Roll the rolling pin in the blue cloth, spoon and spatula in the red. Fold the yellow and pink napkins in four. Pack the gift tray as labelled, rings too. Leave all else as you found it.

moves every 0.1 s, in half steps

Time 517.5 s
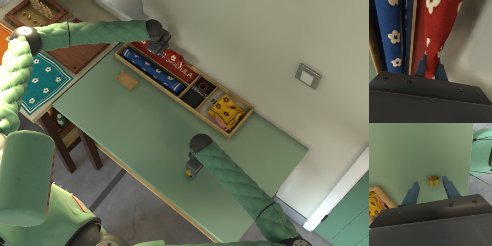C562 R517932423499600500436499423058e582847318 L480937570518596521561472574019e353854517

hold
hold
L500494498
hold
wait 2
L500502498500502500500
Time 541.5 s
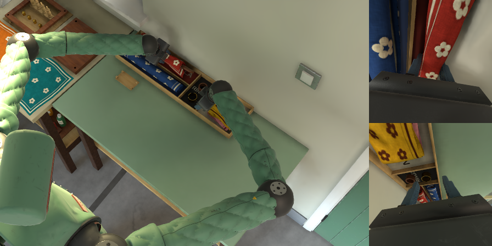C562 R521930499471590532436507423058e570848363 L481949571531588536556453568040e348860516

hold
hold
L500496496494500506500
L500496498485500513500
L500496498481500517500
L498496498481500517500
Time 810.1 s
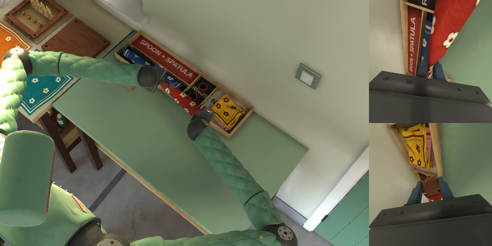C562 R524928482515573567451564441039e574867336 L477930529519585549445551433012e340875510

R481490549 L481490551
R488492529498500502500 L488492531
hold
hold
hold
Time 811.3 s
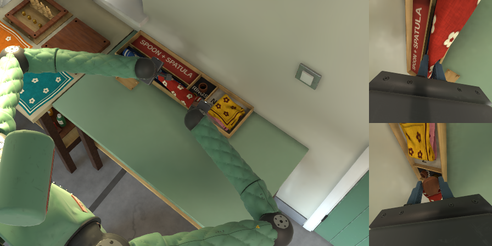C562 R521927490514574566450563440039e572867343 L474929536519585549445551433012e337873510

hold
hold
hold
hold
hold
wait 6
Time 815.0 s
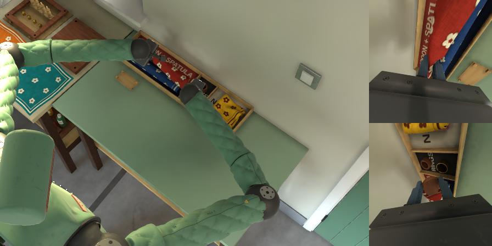C562 R514927515510579560447556436039e563865368 L467930561518586548445550433012e333869511

R485498557494500504500 L485496559e510498503
R487498553494500504500 L485498555e514500503
R487500553496498504500 L485498553e518500503
R487502553496498504500 L487500553
R487504545494500504500 L489502549
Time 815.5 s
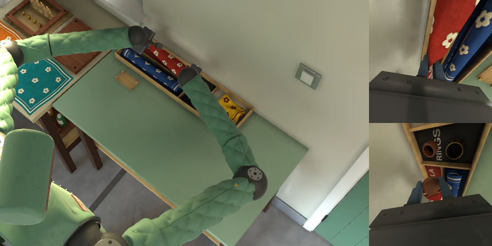C562 R510928531506582557445550433039e554864383 L463930577518586548445550433012e333867512

R490504543 L489504545
R494504536496498502500 L492502536
R494506528 L494504530
R497508518498500500500 L497506522
R497512512498500500500 L497510514
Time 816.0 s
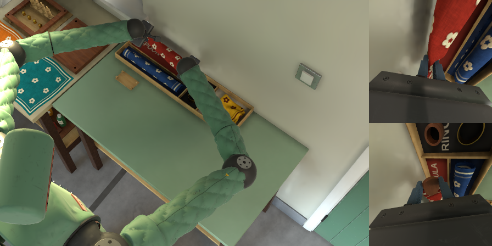C562 R508931541504584554444547432039e546865392 L461933587518586548445550433012e335867512

R497516510 L499514510
R498518508498498500500 L499516510
R500518506 L500518508
R500516504 L500516504e524510499
R500510500498500500500 L500506500
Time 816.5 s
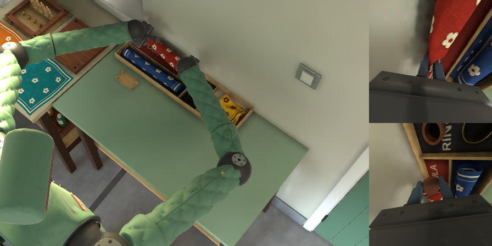C562 R508936544504585553444546431039e543867395 L461939590518586548445550433012e336869511

L500496498
hold
hold
hold
hold
hold
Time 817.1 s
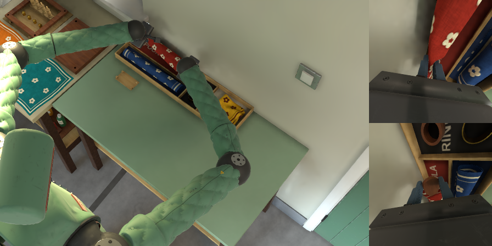C562 R508937544504585553443545431039e542868395 L461939590518585549445550433012e336869511

L502496496
hold
hold
hold
hold
hold
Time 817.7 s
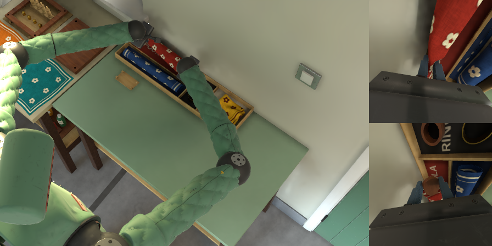C562 R508937544504585552444545431039e542868395 L461939590518585549445550433012e337869511

hold
hold
hold
hold
hold
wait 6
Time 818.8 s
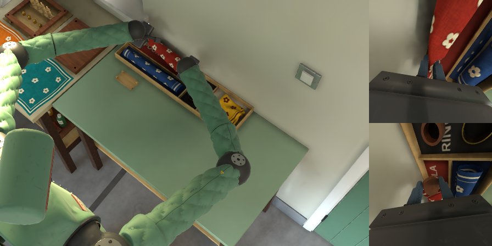C562 R508937544504585552444545431039e542868395 L461939590518585549445550433012e337869511

hold
hold
hold
hold
hold
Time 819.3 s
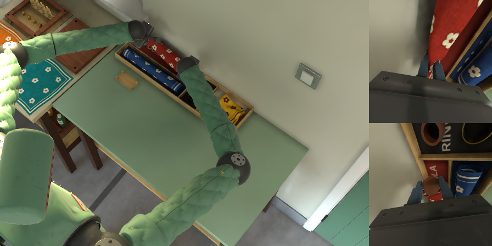C562 R508937544504585552444545431039e542868395 L461939590518585549445550433012e337869511

hold
hold
hold
hold
hold
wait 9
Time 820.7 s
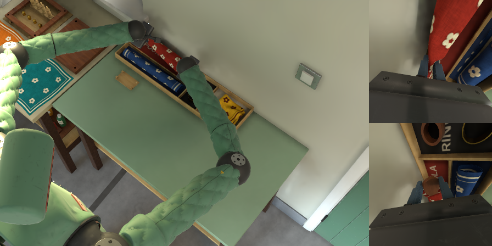C562 R508937544504585552444545431039e542868395 L461939590518585549445550433012e337869511

hold
hold
hold
hold
hold
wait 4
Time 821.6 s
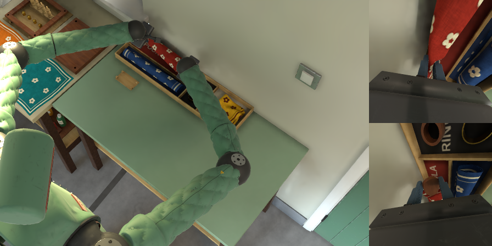C562 R508937544504585552444545431039e542868395 L461939590518585549445550433012e337869511

hold
hold
hold
hold
hold
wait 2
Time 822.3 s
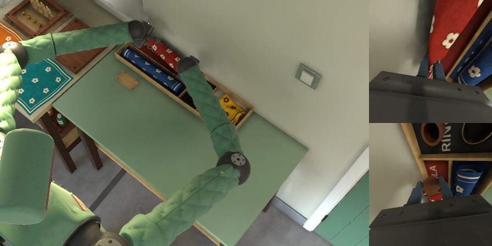C562 R508937544504585552444545431039e542868395 L461939590518585549445550433012e337869511

hold
hold
hold
hold
hold
hold
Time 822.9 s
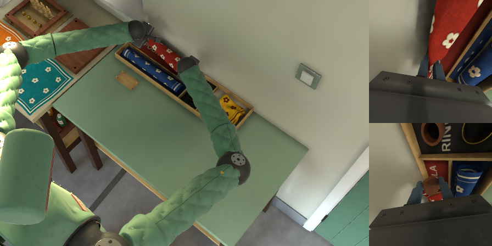C562 R508937544504585552444545431039e542868395 L461939590518585549445550433012e337869511

hold
hold
hold
hold
hold
hold
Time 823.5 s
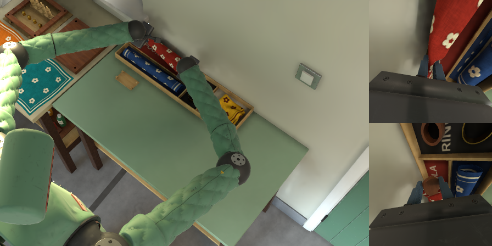C562 R508937544504585552444545431039e542868395 L461939590518585549445550433012e337869511

hold
hold
hold
hold
hold
hold
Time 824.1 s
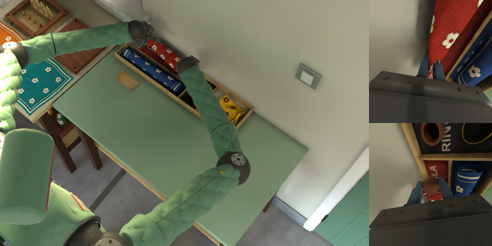C562 R508937544504585552444545431039e542868395 L461939590518585549445550433012e337869511

hold
hold
hold
hold
hold
hold
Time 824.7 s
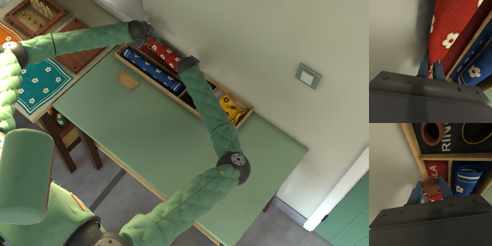C562 R508937544504585552444545431039e542868395 L461939590518585549445550433012e337869511

hold
hold
hold
hold
hold
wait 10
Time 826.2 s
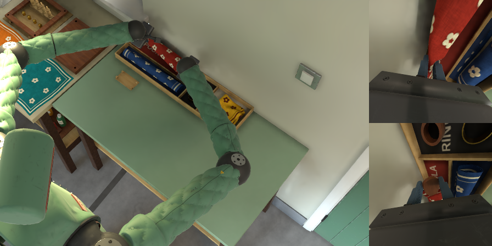C562 R508937544504585552444545431039e542868395 L461939590518585549445550433012e337869511

hold
hold
hold
hold
hold
hold
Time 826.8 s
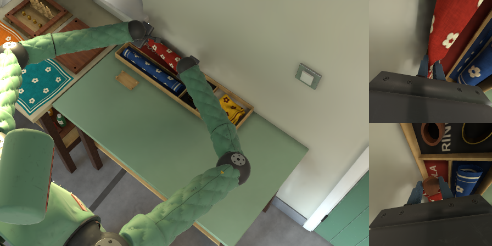C562 R508937544504585552444545431039e542868395 L461939590518585549445550433012e337869511

hold
hold
hold
hold
hold
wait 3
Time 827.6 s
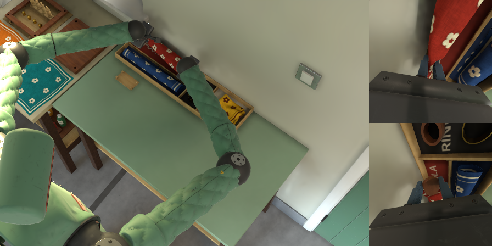C562 R508937544504585552444545431039e542868395 L461939590518585549445550433012e337869511

hold
hold
hold
hold
hold
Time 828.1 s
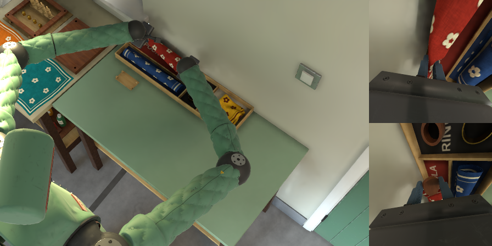C562 R508937544504585552444545431039e542868395 L461939590518585549445550433012e337869511

hold
hold
hold
hold
hold
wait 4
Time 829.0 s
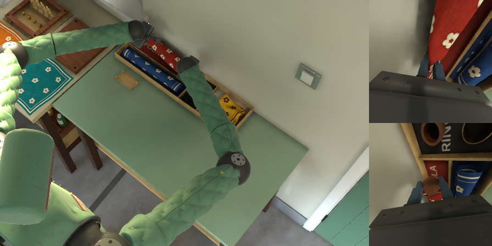C562 R508937544504585552444545431039e542868395 L461939590518585549445550433012e337869511

hold
hold
hold
hold
hold
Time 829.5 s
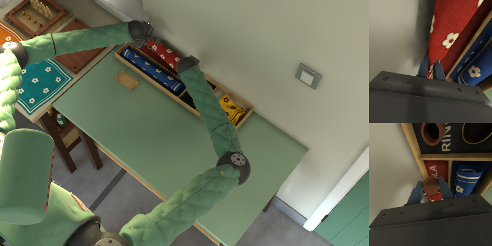C562 R508937544504585552444545431039e542868395 L461939590518585549445550433012e337869511

hold
hold
hold
hold
hold
hold
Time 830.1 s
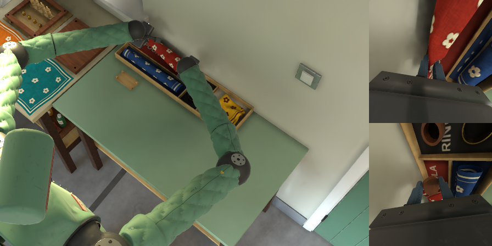C562 R508937544504585552444545431039e542868395 L461939590518585549445550433012e337869511

hold
hold
hold
hold
hold
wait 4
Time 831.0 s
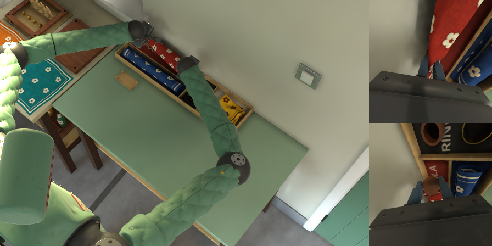C562 R508937544504585552444545431039e542868395 L461939590518585549445550433012e337869511

hold
hold
hold
hold
hold
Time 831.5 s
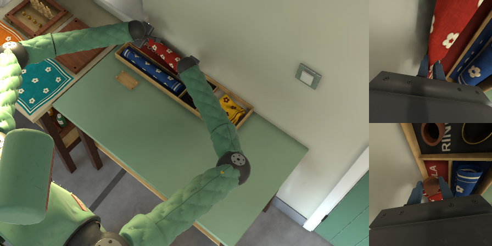C562 R508937544504585552444545431039e542868395 L461939590518585549445550433012e337869511

hold
hold
hold
hold
hold
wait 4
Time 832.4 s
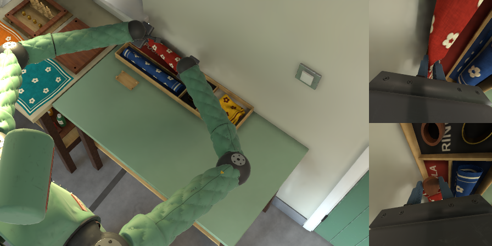C562 R508937544504585552444545431039e542868395 L461939590518585549445550433012e337869511

hold
hold
hold
hold
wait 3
R500506500 L502504500
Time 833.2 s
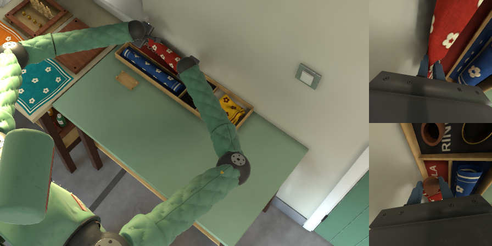C562 R508937544504585552444545431039e542868395 L461939590518585549445550433012e337869511

R502518502 L502516502
R504522504 L504520502
R506518504 L504516500
R504512500e479508519 L502512498
R500512498e481506513 L500510496
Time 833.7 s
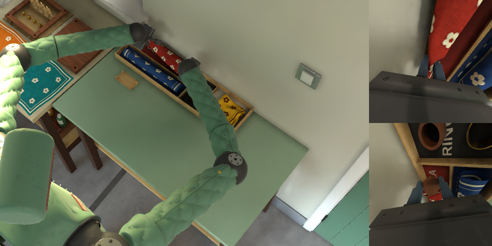C562 R509943546504585552444545431039e540870396 L462945592518585549445550433012e339872511

R498508496 L500508494
R498506494 L500506494
R498504494 L498504494
R496504496 L498502494
hold
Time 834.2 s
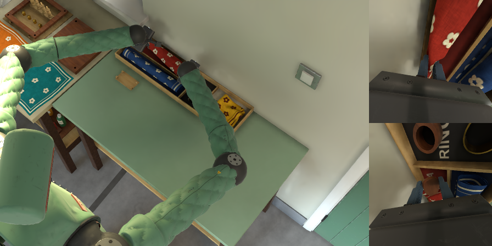C562 R508945545504585552444545431039e540871396 L461947591518585549445550433012e339873510

hold
hold
hold
hold
hold
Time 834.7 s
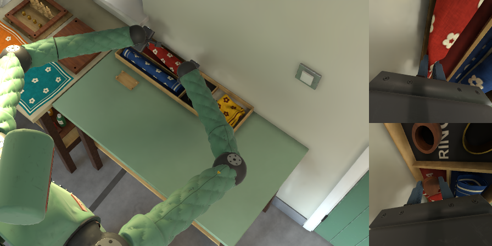C562 R508946545504585552444545431039e540871396 L461947591518585549445550433012e338873510

hold
hold
hold
hold
hold
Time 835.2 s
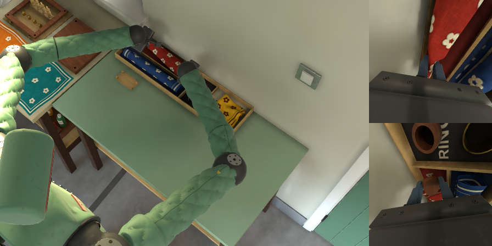C562 R508946545504585552444545431039e540871396 L461947591518585549445550433012e338873510

hold
hold
hold
R500496496
hold
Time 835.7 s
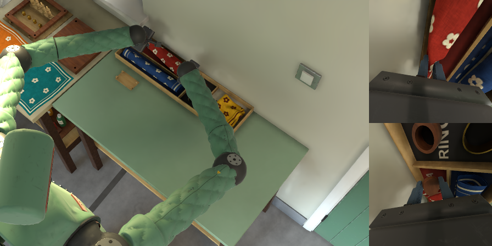C562 R508946545504585552444545431039e540871396 L461947591518585549445550433012e338873510

hold
hold
hold
hold
hold
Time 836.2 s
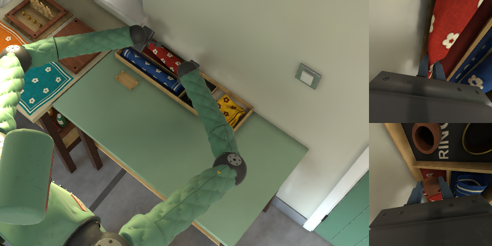C562 R508946545504585552444545431039e540871396 L461947591518585549445550433012e338873510

hold
hold
hold
hold
hold
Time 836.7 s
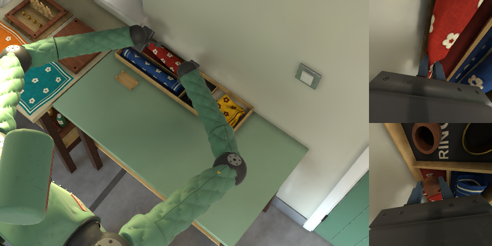C562 R508946545504585552444545431039e540871396 L461947591518585549445550433012e338873510

hold
hold
hold
hold
hold
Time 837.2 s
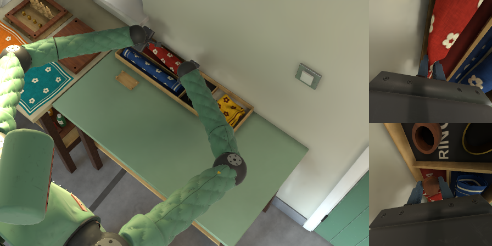C562 R508946545504585552444545431039e540871396 L461947591518585549445550433012e338873510

hold
hold
hold
hold
hold
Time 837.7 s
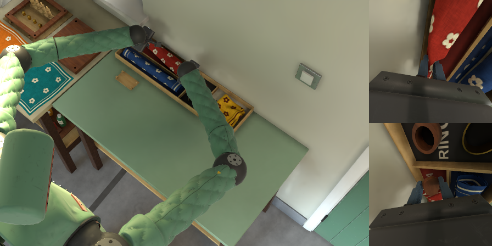C562 R508946545504585552444545431039e540871396 L461947591518585549445550433012e338873510

hold
hold
hold
hold
hold
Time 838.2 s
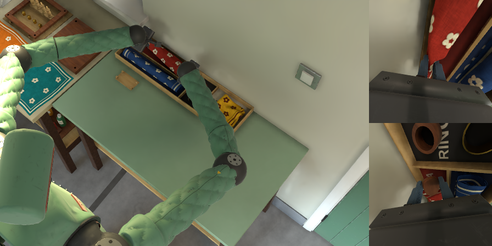C562 R508946545504585552444545431039e540871396 L461947591518585549445550433012e338873510

hold
hold
hold
hold
hold
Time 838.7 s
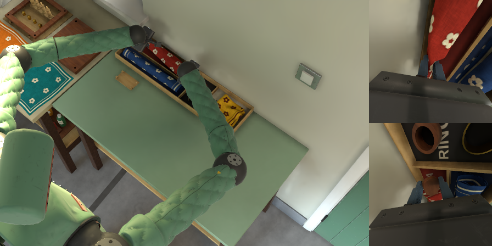C562 R508946545504585552444545431039e540871396 L461947591518585549445550433012e338873510

hold
hold
hold
hold
hold
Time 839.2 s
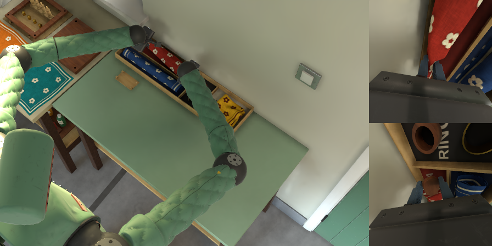C562 R508946545504585552444545431039e540871396 L461947591518585549445550433012e338873510

hold
hold
hold
hold
hold
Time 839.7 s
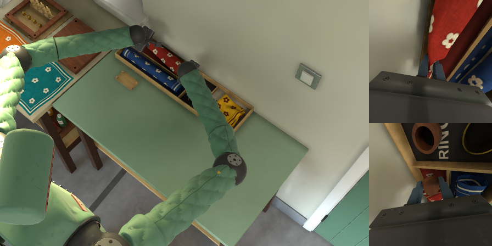C562 R508946545504585552444545431039e540871396 L461947591518585549445550433012e338873510

hold
hold
hold
hold
hold
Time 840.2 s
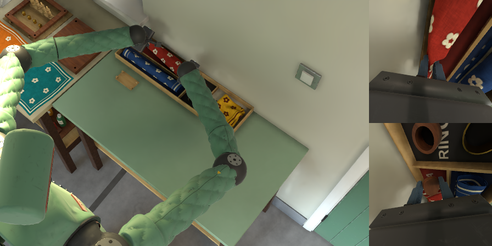C562 R508946545504585552444545431039e540871396 L461947591518585549445550433012e338873510

hold
hold
hold
hold
hold
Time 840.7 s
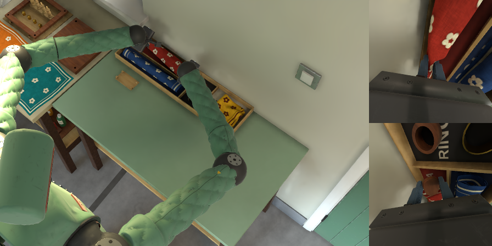C562 R508946545504585552444545431039e540871396 L461947591518585549445550433012e338873510

hold
hold
hold
hold
hold
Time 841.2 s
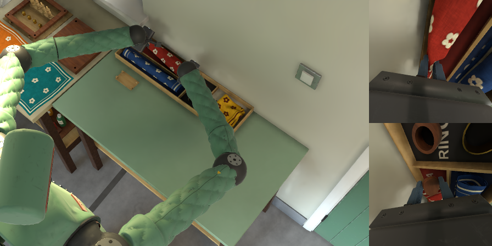C562 R508946545504585552444545431039e540871396 L461947591518585549445550433012e338873510

hold
hold
hold
hold
hold
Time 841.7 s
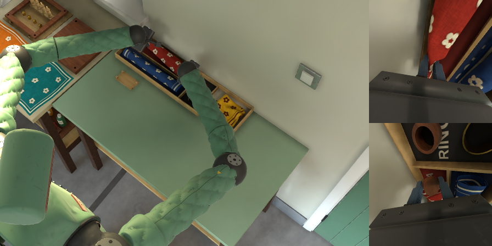C562 R508946545504585552444545431039e540871396 L461947591518585549445550433012e338873510

hold
hold
hold
hold
hold
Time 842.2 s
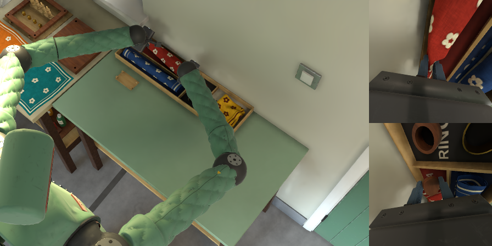C562 R508946545504585552444545431039e540871396 L461947591518585549445550433012e338873510

hold
hold
hold
hold
hold
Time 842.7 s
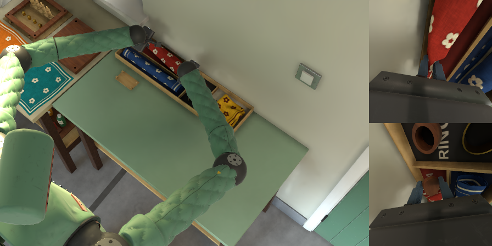C562 R508946545504585552444545431039e540871396 L461947591518585549445550433012e338873510

hold
hold
hold
hold
hold
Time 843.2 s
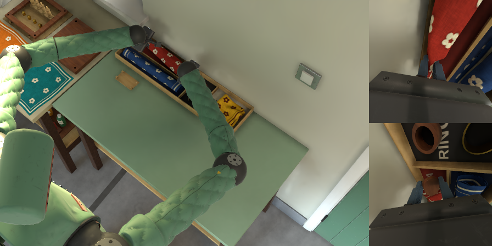C562 R508946545504585552444545431039e540871396 L461947591518585549445550433012e338873510

hold
hold
hold
hold
hold
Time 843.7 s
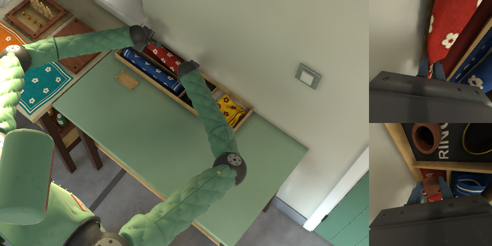C562 R508946545504585552444545431039e540871396 L461947591518585549445550433012e338873510

hold
hold
hold
hold
hold
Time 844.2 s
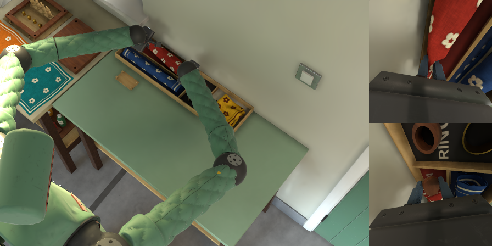C562 R508946545504585552444545431039e540871396 L461947591518585549445550433012e338873510

hold
hold
hold
hold
hold
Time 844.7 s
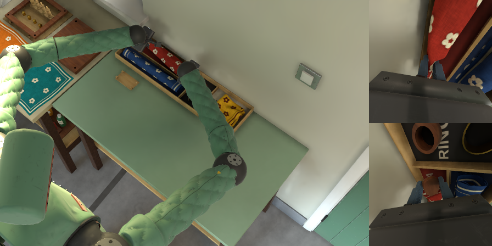C562 R508946545504585552444545431039e540871396 L461947591518585549445550433012e338873510

hold
hold
hold
hold
hold
